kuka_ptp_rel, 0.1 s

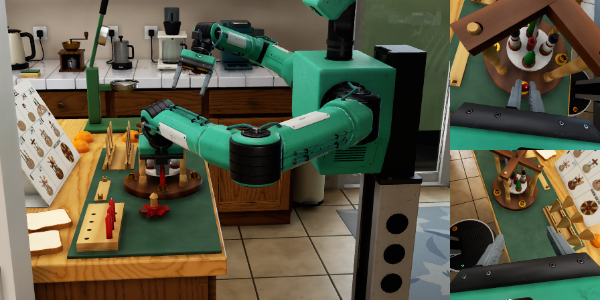R joints 101 80 -78 130 -69 66 152, 462 -255 235, 33 55 -76, 94 -23 24, 80. L joints 89 47 -89 110 106 -61 -31, 546 94 88, 0 -54 -84, -100 0 0, 13. Torso joints 647. Base. Camera 529 1628 632, -9 -95 -30, -100 10 1

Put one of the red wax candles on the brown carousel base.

L: PTP_REL {A1 -0.12, A2 -0.02, A3 -0.04, A4 -0.05, A5 -0.08, A6 0.08, A7 -0.07}
L: GRIP(0.0)
